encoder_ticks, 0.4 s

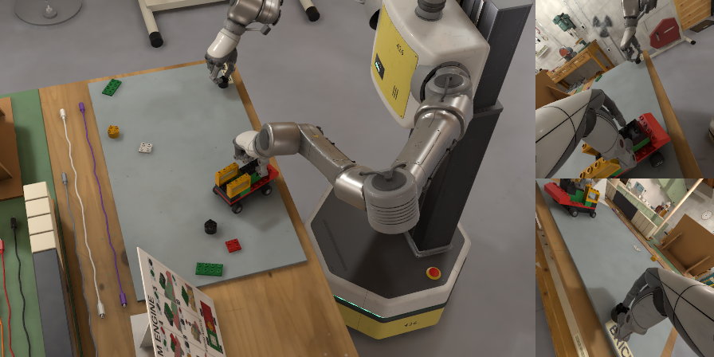R joints 36 90 -63 138 42 -39 47, 491 -308 32, 0 0 -100, 85 52 0, 6, tips 17 36 122, 18 66 124, 7 49 68, -11 46 61. L joints 83 67 -92 133 69 -35 23, 517 94 94, 0 -1 -100, -36 93 -1, 14, tips 16 -29 122, 18 -70 124, 7 -47 75, -11 -45 67. Torso joints 601. Base. Camera 900 1288 1518, -22 -61 -76, -96 29 4
2458,3075,1329,3618,2522,1608,2582,6,17,36,122,18,66,124,7,49,68,-11,46,61,2995,2813,998,3564,2836,1652,2313,14,16,-29,122,18,-70,124,7,-47,75,-11,-45,67,601,0,0,2048

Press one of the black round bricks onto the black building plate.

2458,3074,1329,3617,2522,1608,2582,0,17,45,119,19,59,120,7,49,67,-11,46,61,2999,2811,991,3561,2848,1661,2291,0,17,-34,121,19,-64,122,7,-47,77,-11,-44,69,600,0,0,2048
